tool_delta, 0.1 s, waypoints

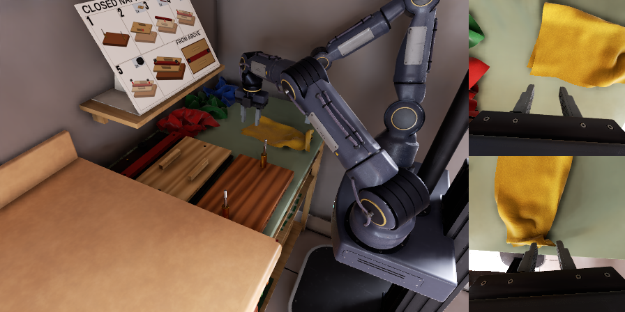R 287 596 1012, -2 100 0, 33 1 95, 34. L 68 604 1002, 0 100 1, 89 0 -45, 44. Base. Camera 680, 1 61 79, 100 -1 0

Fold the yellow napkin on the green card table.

R492488505499499527500 L502489507500500500496 B500500500
